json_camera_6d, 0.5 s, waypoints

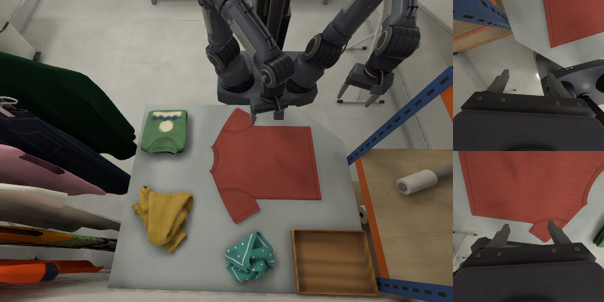R 135 -114 804, 1 42 91, -98 20 -8, 81. L 429 -176 778, 2 42 91, -92 -36 18, 81. Base. Camera 817, -2 -42 -91
{"right": {"position": [0.135, -0.114, 0.804], "rotation": [0.212, 0.884, -0.416, -0.977, 0.198, -0.077], "gripper": 0.081}, "left": {"position": [0.429, -0.176, 0.778], "rotation": [-0.399, 0.837, -0.375, -0.917, -0.356, 0.182], "gripper": 0.081}, "base": [0.000, 0.000, 0.000]}

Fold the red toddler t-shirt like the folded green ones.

{"right": {"position": [0.100, -0.151, 0.840], "rotation": [0.436, 0.812, -0.388, -0.900, 0.401, -0.173], "gripper": 0.066}, "left": {"position": [0.378, -0.154, 0.801], "rotation": [-0.696, 0.655, -0.294, -0.718, -0.628, 0.301], "gripper": 0.066}, "base": [0.000, 0.001, 0.000]}
